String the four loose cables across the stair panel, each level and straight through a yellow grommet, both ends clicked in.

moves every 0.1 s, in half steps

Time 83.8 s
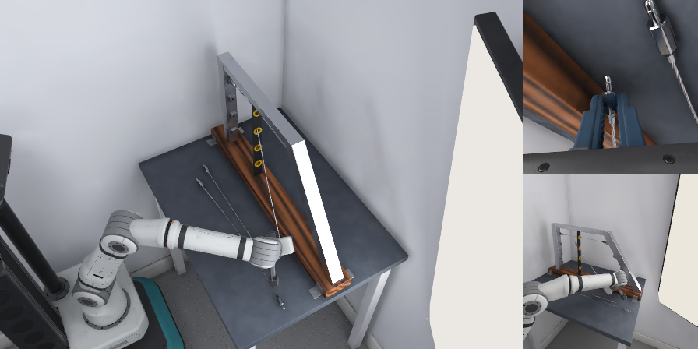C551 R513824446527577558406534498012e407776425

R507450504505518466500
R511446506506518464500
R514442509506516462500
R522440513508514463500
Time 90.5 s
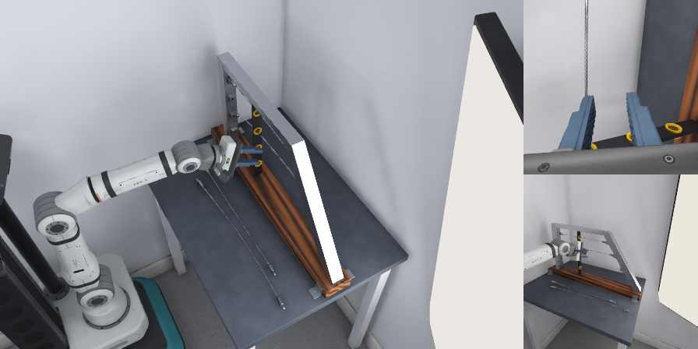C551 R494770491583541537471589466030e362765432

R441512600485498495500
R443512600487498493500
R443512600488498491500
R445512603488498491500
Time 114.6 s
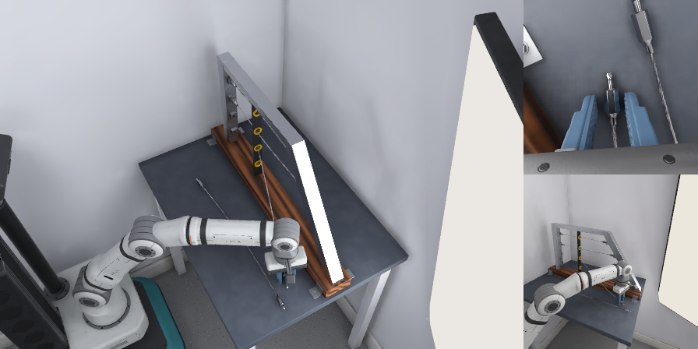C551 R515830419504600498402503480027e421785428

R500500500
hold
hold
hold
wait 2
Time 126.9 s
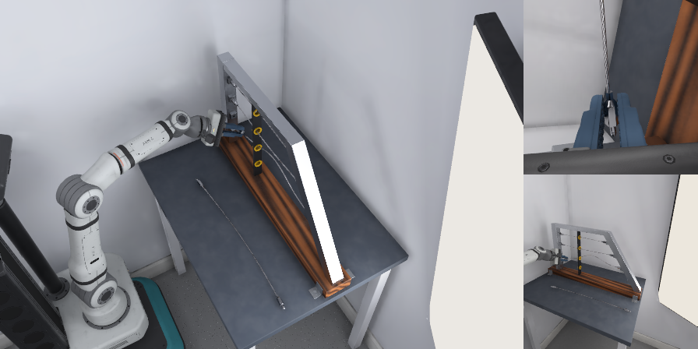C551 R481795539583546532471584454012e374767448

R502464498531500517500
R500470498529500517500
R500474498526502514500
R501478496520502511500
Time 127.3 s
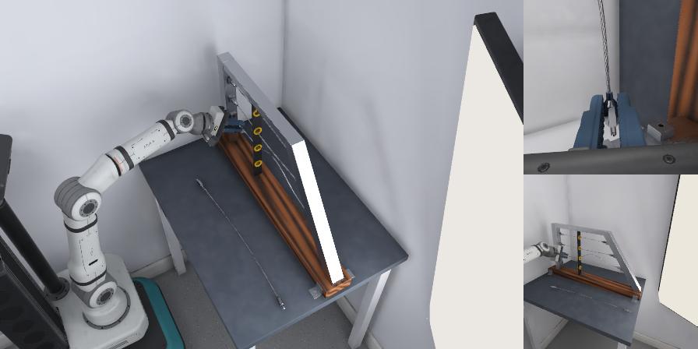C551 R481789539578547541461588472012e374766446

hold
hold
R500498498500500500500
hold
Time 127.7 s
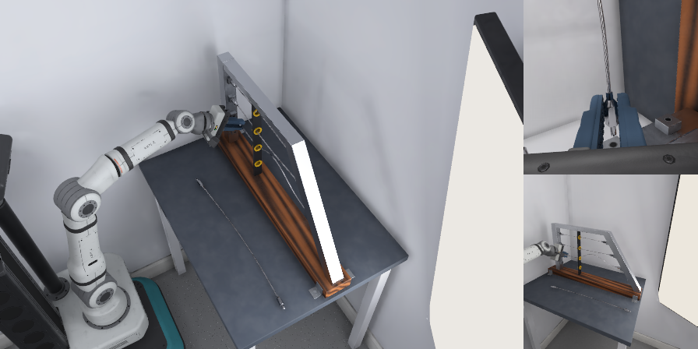C551 R481788539576547544459588477012e374766445

hold
R500496500500500498500
R497496503
R495496505
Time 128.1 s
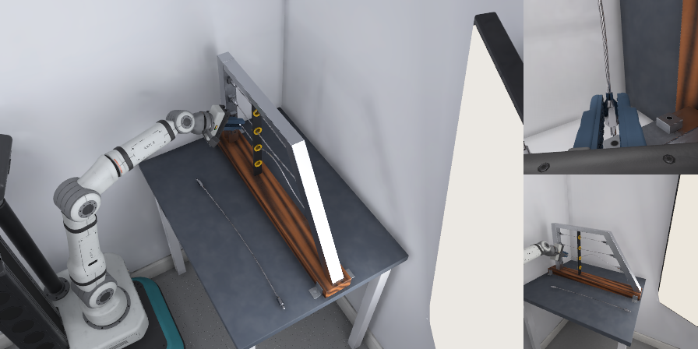C551 R481787539576547544459588477012e373766445

R495498505
R496498507
R496500507
R494500507
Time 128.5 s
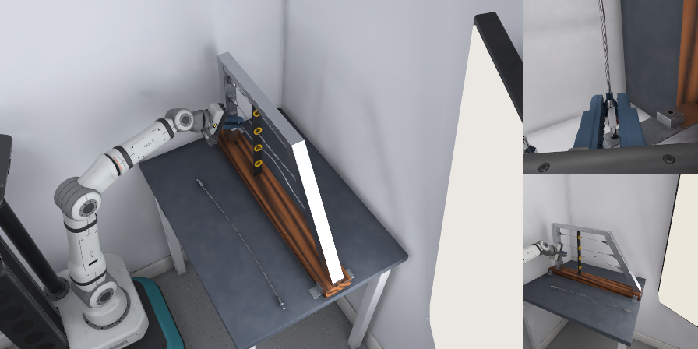C551 R480787541577547544459588477012e374766446

R494500507
R494498507
R496498507
hold
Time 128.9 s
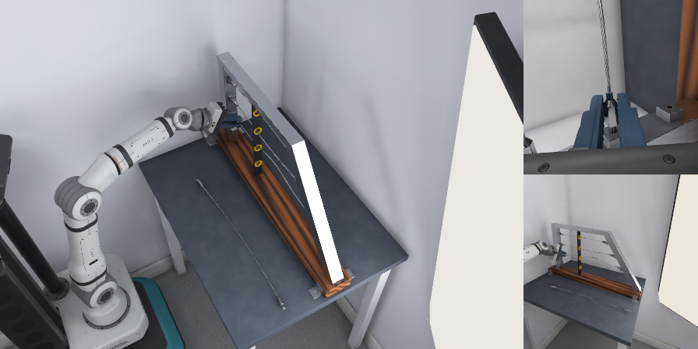C551 R479787542577547544459588477012e374767446

hold
hold
R497500505
R494500511502498500500
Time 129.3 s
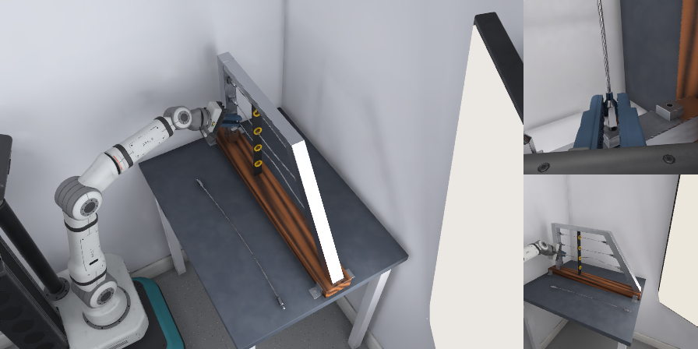C551 R479787543577547544459588477012e374767447

R492500517
R489500520
R489500522
R489500522
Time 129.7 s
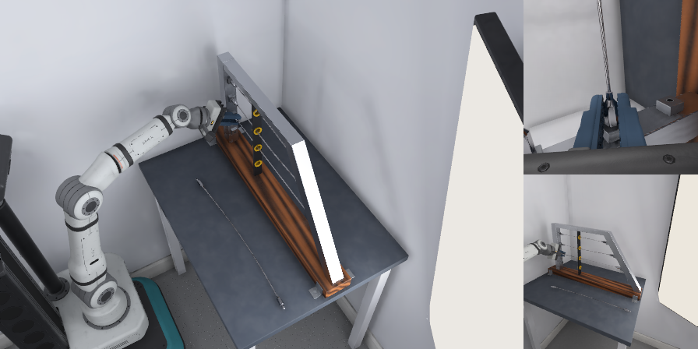C551 R478787544577547543459588477012e374767447

R489500522502496500500
R490500518
R496500507
R500500500502498498500
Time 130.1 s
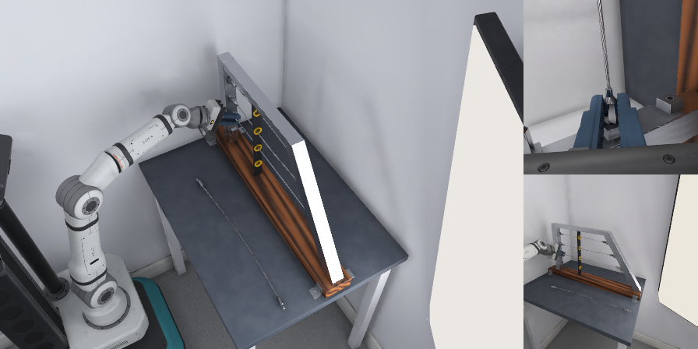C551 R478787545577547544459588477012e374767448

R500500498
R500500498500500500500
hold
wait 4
R500500498500500500510
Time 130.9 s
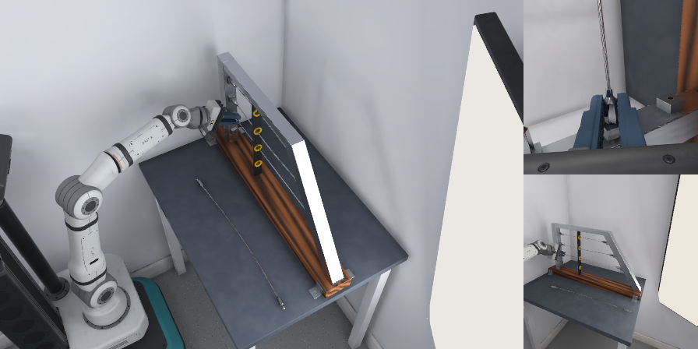C551 R478787545577547544459588477012e374767447

R500500498500500500506
hold
hold
R493494494
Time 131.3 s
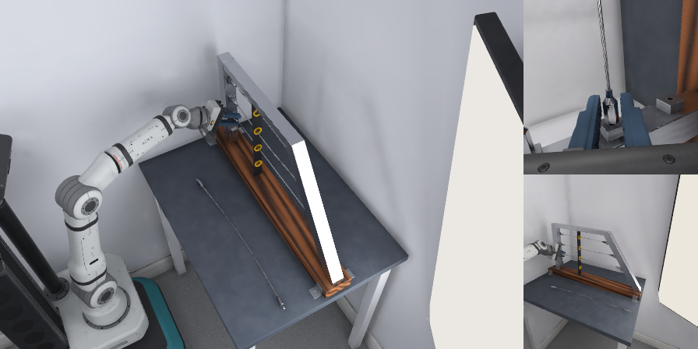C551 R478787545577547544459588477018e374767447

R478486487
R460482475499500504518
R449490462495498511500
R451506452491496523500
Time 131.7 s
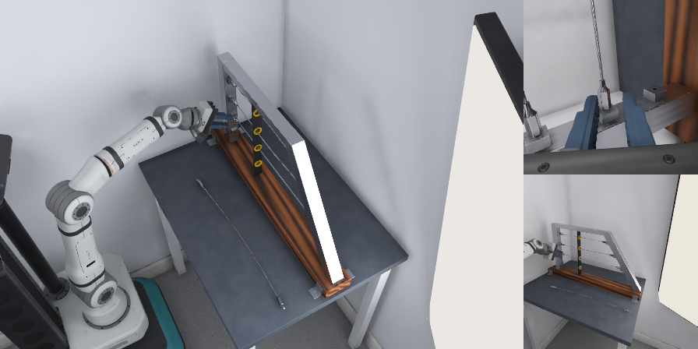C551 R470785539574551544455586475027e369765442

R461526453489494530500
R472540457488492536500
R476544460486492536500
R474542458486492536500
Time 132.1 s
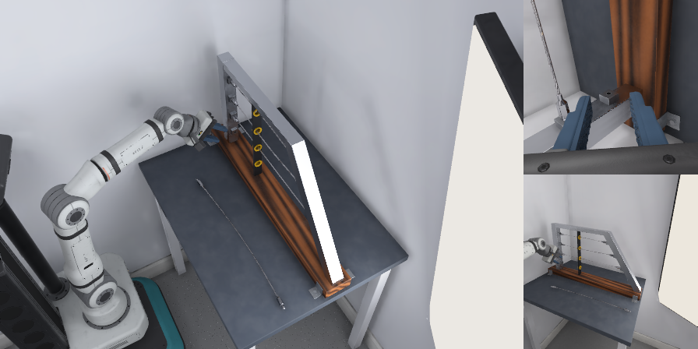C551 R464793530557571542438571466036e367765438

R474544460486492538500
R474542458488492538500
R476544458488492538500
R475542456488492536500
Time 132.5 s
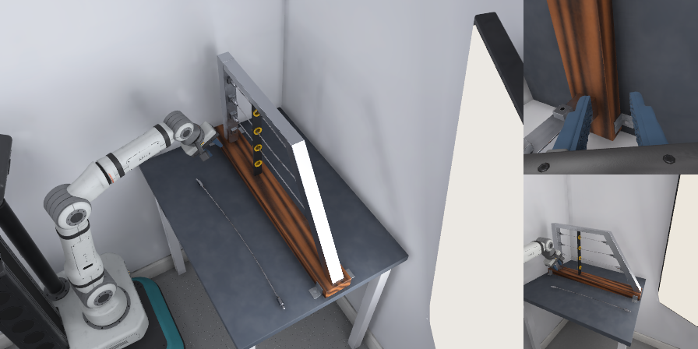C551 R458802521534586538425549456036e369765439

R474542458486492536500
R474540458486492536500
R474540458486492536500
R474540458486492536500
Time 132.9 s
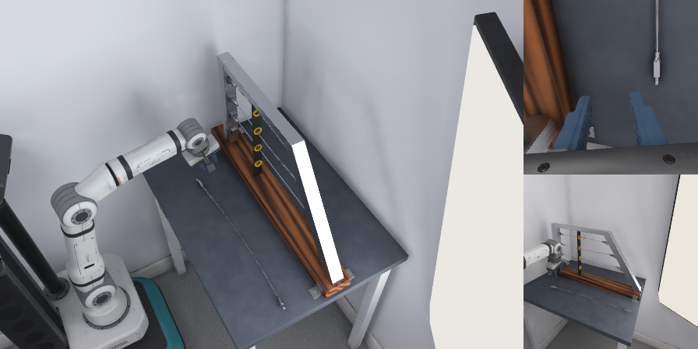C551 R453810513509595531418525448036e373766440

R472538457486492538500
R476534460488492534500
R481528467490494528500
R486518479494496519500
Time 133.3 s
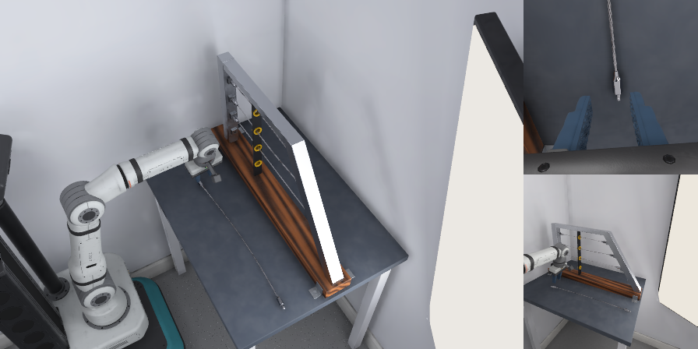C551 R448817505486596524418502443036e378767442

R494508489496498509500
R497502495
hold
hold
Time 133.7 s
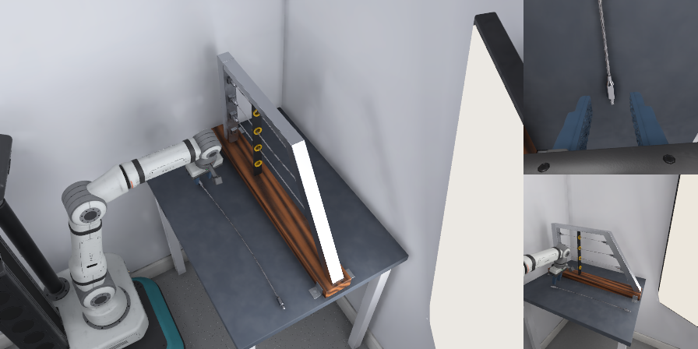C551 R448817504484596523418500443036e379767442

R508512492491500494478
R517526479482500488500
R523540470473498482500
R524542466472498480500
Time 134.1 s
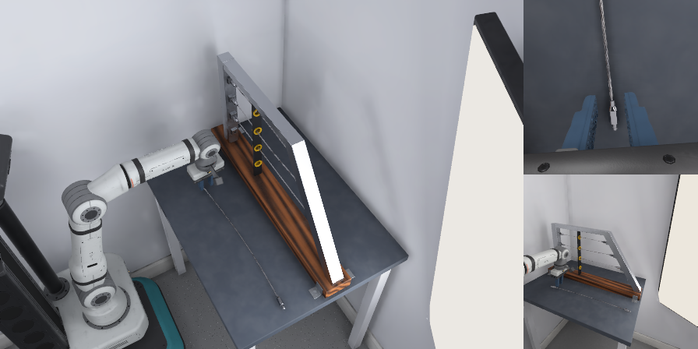C551 R451823500493599510418500442021e379767443

R518538473477498483500
R513532480486500489500
R506526489493500494500
R503522497497500497500
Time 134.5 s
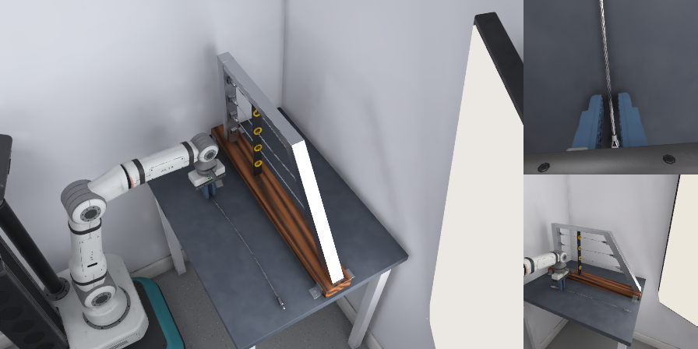C551 R454830497500600500419500442014e378767443

R500514500
R500506500
hold
R500502500500500500486
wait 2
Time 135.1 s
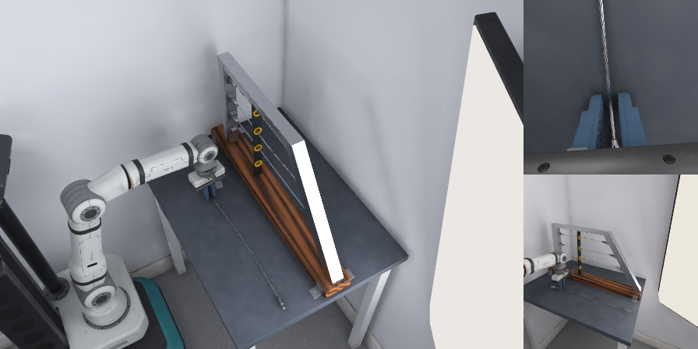C551 R454831497500600500419500442013e378767443

hold
hold
hold
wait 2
R497480497
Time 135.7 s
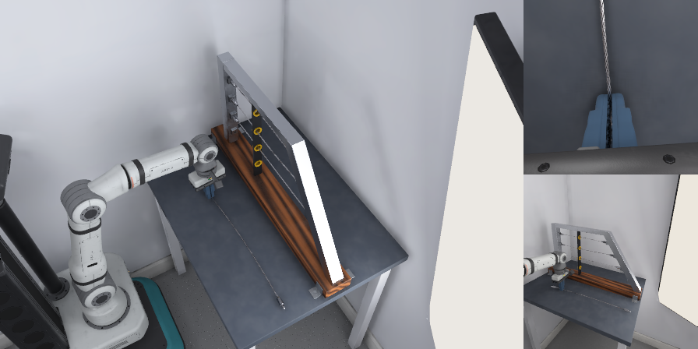C551 R454831497500600500419501442003e378767443

R498458498500500498500
R510438500506500489500
R524436503513502480500
R538444506518504473500
